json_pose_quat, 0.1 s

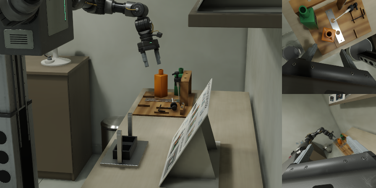R 329 25 661, 23 93 -29, 90 -32 -31, 110. L 411 578 180, 27 -21 -94, -60 -80 0, 76. Camera 848 -1759 733, -20 94 -29, 98 21 -1
{"right": {"position": [0.329, 0.025, 0.661], "rotation": [0.436, -0.706, -0.385, -0.403], "gripper": 0.110}, "left": {"position": [0.411, 0.578, 0.180], "rotation": [0.056, 0.935, -0.308, 0.165], "gripper": 0.076}}

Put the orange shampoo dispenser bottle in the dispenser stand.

{"right": {"position": [0.330, 0.025, 0.661]}, "left": {"position": [0.433, 0.570, 0.179], "rotation": [0.054, 0.939, -0.298, 0.165]}}
